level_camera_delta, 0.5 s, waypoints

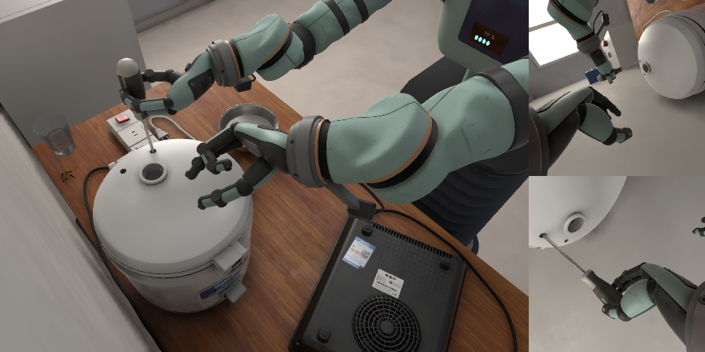R -181 388 441, -97 8 25, -24 5 -97, 23, tips 12 21 104, 19 57 105, 5 56 105. L -65 351 247, -81 47 -36, 41 0 -91, 15, tips 13 -20 104, 13 -59 105, 5 -37 62. Camera 778, 1 80 59, 100 -1 0

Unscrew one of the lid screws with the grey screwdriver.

R499503502500459500485t503515496i500493498m500493497 L499500500500500500499t500500500i500500500m500500500
